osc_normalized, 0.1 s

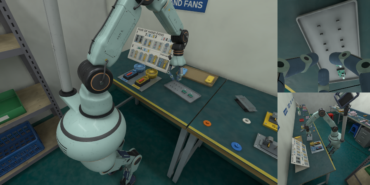R 445 -133 83, -10 -16 -98, 57 -82 8, 20, tips 0 -18 146, 16 9 147, -16 9 146. Base. Camera -263 -483 572, 56 54 -63, 70 -72 0

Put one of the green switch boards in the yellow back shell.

[0.001, -0.046, -0.001, -0.009, 0.004, -0.220, 0.72, 0.000, 0.000, 0.000, 0.000, 0.000, 0.000, 0.000, 0.000, 0.000, 0.000, 0.000, 0.000]
